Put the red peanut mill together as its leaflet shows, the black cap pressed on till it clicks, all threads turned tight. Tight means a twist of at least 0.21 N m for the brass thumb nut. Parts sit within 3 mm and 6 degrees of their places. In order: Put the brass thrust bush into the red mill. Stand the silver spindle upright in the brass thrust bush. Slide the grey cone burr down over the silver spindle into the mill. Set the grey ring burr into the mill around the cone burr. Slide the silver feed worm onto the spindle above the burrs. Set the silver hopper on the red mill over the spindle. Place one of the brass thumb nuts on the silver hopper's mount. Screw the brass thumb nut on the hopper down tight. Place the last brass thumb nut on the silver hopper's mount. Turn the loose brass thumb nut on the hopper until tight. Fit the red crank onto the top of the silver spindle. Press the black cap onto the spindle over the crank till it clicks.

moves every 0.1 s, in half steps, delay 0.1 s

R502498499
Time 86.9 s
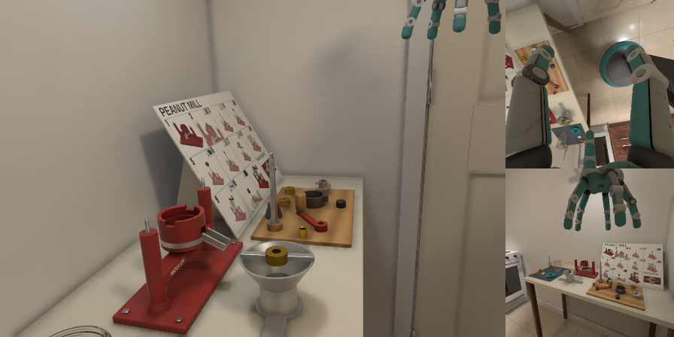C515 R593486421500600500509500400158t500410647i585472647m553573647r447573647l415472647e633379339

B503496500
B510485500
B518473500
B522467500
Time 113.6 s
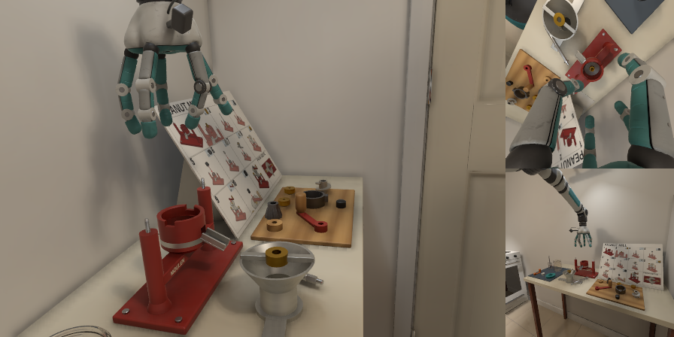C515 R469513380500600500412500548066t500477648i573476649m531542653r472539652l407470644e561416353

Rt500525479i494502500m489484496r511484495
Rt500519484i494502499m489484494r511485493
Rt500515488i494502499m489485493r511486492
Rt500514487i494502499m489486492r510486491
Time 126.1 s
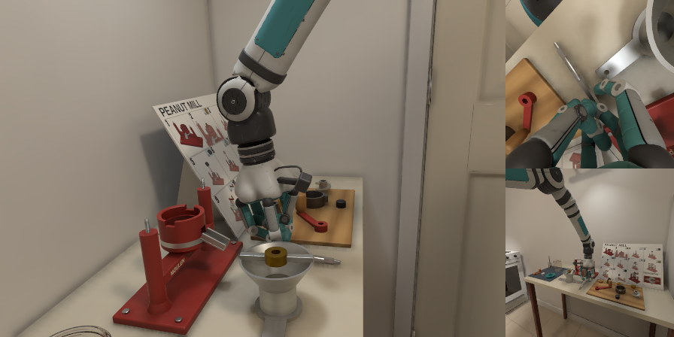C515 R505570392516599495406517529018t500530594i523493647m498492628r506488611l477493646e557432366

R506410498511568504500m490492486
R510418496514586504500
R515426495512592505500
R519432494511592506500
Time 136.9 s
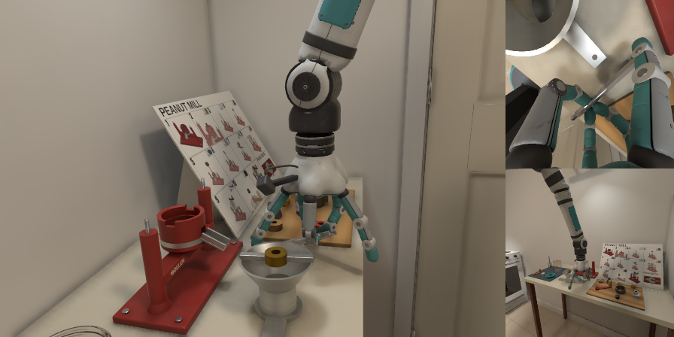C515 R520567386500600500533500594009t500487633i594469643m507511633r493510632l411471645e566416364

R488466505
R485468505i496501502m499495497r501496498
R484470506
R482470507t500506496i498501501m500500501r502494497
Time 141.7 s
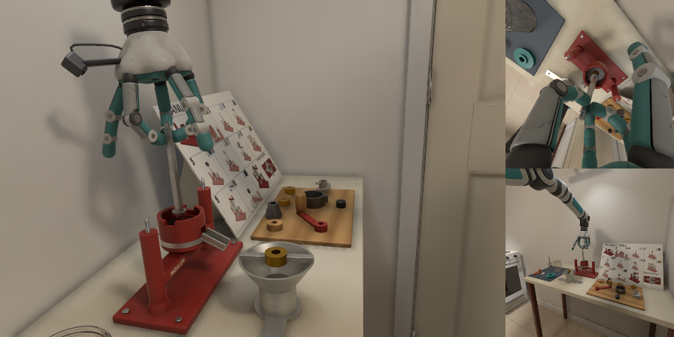C515 R466522377508599491548504588005t500488633i589471645m504506629r492511633l411471645e555428355

hold
hold
R501498502
R500502503
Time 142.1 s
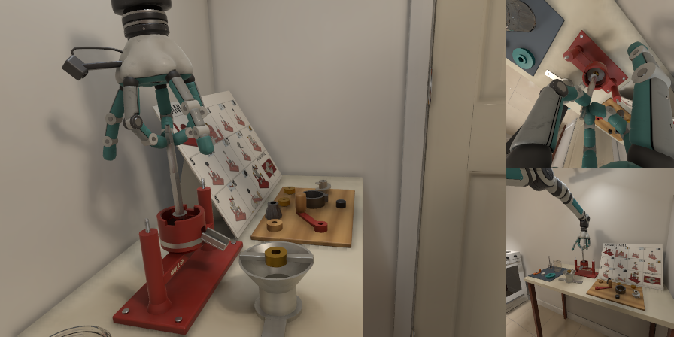C515 R466523377508599491548504588005t500488633i589471645m504506629r492511633l411471645e555428355

R503506503
R503506500
R503506500
R503504503497502503500
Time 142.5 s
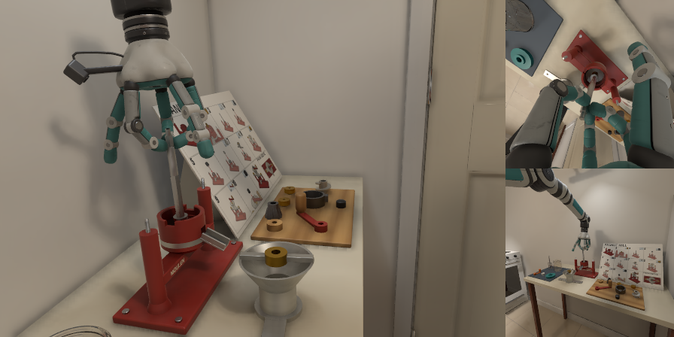C515 R466525377508599491548504588005t500488633i589471645m504506629r492511633l411471645e554429355

R502502506494506502500
R502500509493506501500
R504502510493506501500
R504504507
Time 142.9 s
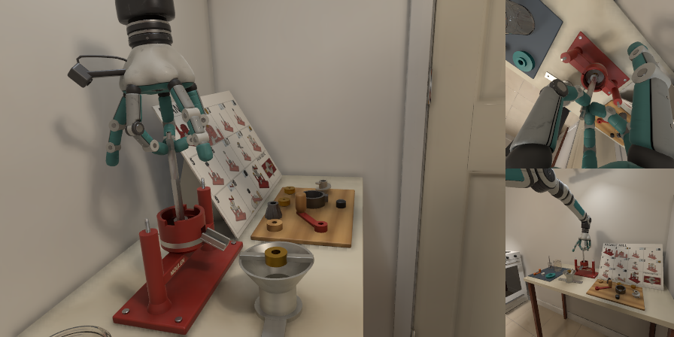C515 R466526378507599488551507586005t500488633i589471645m504506629r492511633l411471645e554431357

R504506502
R503504497
hold
hold
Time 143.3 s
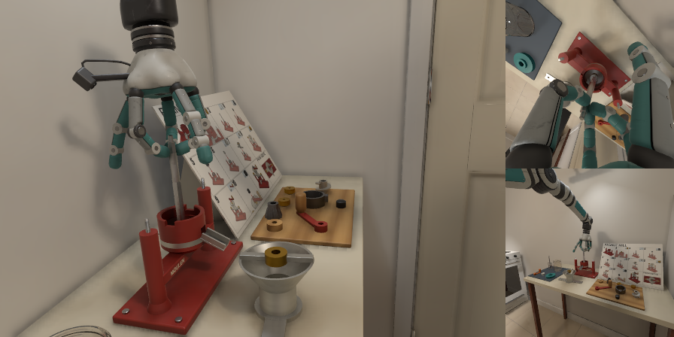C515 R466528379506599486552509585005t500488633i589471645m504506629r492511633l411471645e554432358

hold
Rt500503498r503496497
R503496500t500500501r500499500
Rt500499500m500501500r500501500
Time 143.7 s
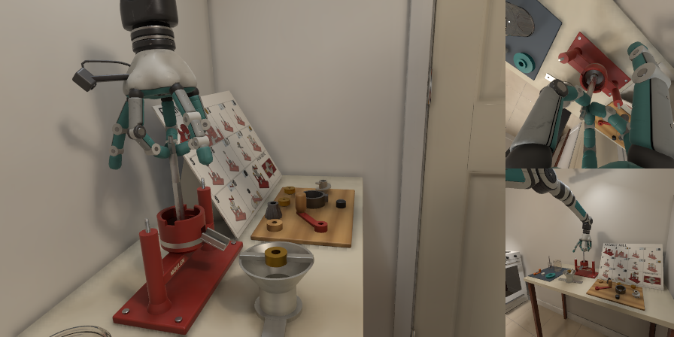C515 R466528379506599486552509585005t500488633i589471645m504506629r492511633l411471645e554432358

R503494500m501501500r499501500
Rt500498499m501502500
R502496499t500496499i509497495m503504501r498503499l491497495
Rt500493499i515495491m505508502r497505499l487496492
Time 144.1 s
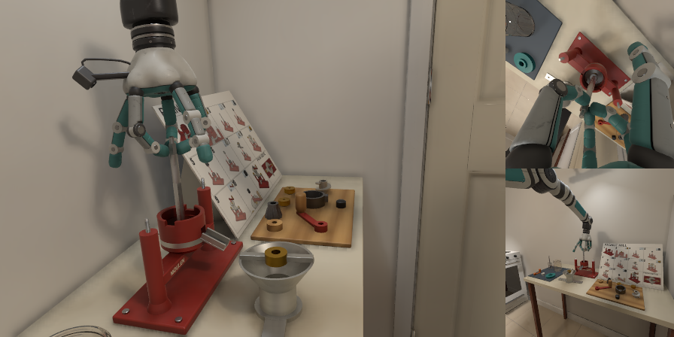C515 R466527379506599486552509585007t500488633i589471645m505506629r491512634l411471645e554431358

Rt500491500i516495490m507510503r495507499l484495490
Rt500490500i515495490m508511502r494509500l487496491
Rt500491500m507510502r495508500l490497492
Ri507498495r497504500l493498494
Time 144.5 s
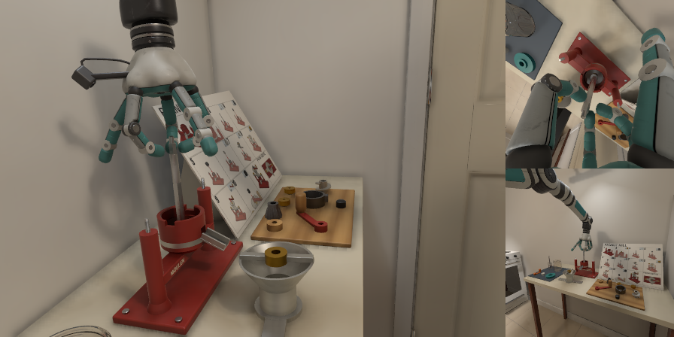C515 R466527379506599486552509585027t500477633i606466635m512516632r487518632l395466636e554431358

Rl495498496
hold
Ri501500499
hold
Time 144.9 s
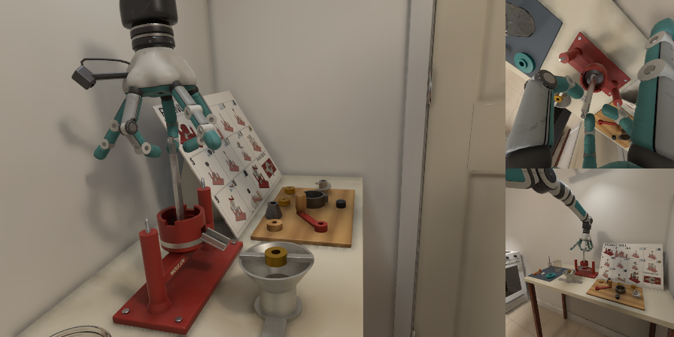C515 R466527379506599486552509585039t500472632i611464631m516523633r484522633l387463629e554431358

Ri502499498
R503494500
R503478500
R503460500
R503448500
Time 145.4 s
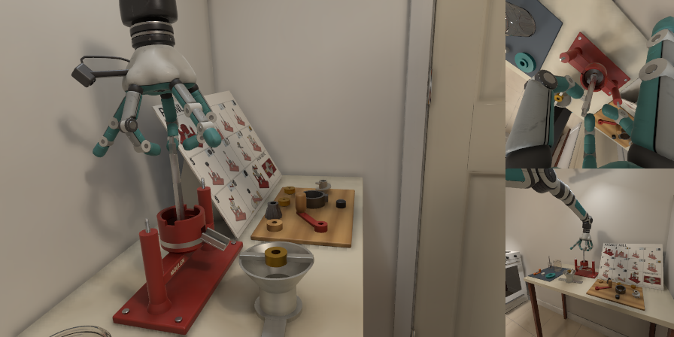C515 R466525379506599486552509585040t500472633i613463629m516523633r484522633l387463629e555431358

R503444500500502500500
R504452499
R502464499
R502482499
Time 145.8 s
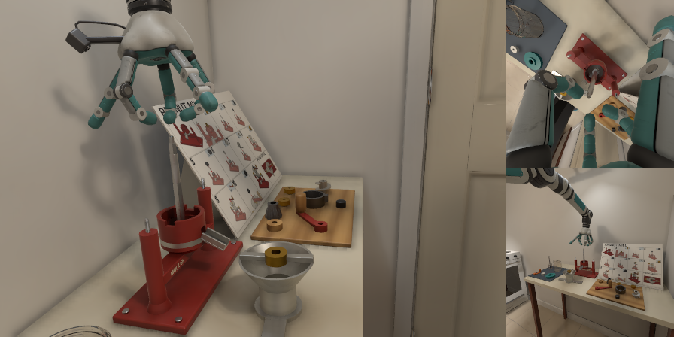C515 R466514379506599486553509584040t500472633i613463629m516523633r484522633l387463629e557426357

hold
hold
Rr500501500
Rt500493506i496501504m504506506r496506506l504501503
Rt500477514i488504510m516521515r484522515l512504510
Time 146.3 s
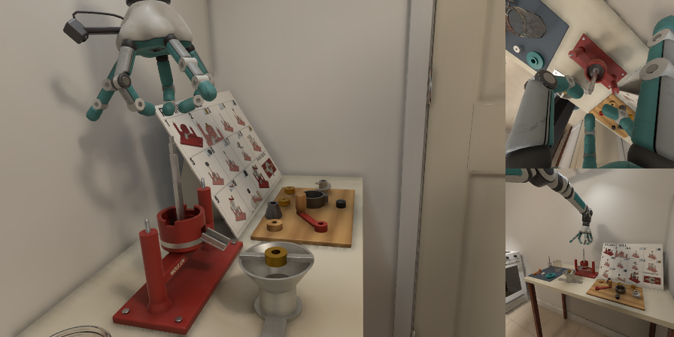C515 R466512379506599486553509585040t500471633i613463629m516523633r484523633l387463629e557425357

Rt500453515i479507514m526536515r474536515l521507514
Rt500450508i477508514m530541507r470542508l522507514
Rt500464500r479528500l516505509
Rt500482497m512517497r488516497
